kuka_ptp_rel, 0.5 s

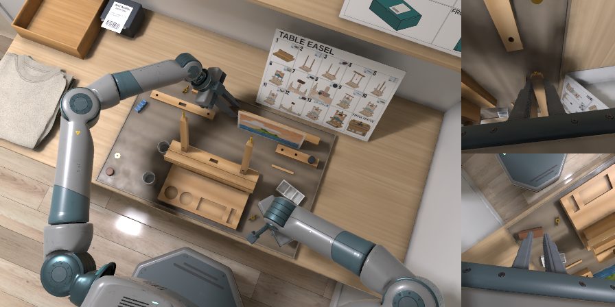R joints 133 38 -126 135 -70 64 -61, 423 -181 156, 0 0 -100, 60 80 0, 22. L joints 97 30 -112 71 134 -53 118, 748 98 67, 5 -58 -81, 100 8 0, 25. Torso joints 614. Camera 235 -135 1455, 25 12 -96, 43 -90 0

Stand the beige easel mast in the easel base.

R: PTP_REL {A1 0.06, A2 0.00, A3 0.03, A4 0.06, A5 0.02, A6 0.00, A7 0.06}
L: PTP_REL {A1 7.83, A2 -4.07, A3 1.08, A4 -8.76, A5 -3.55, A6 -6.77, A7 -6.49}
L: GRIP(0.0)
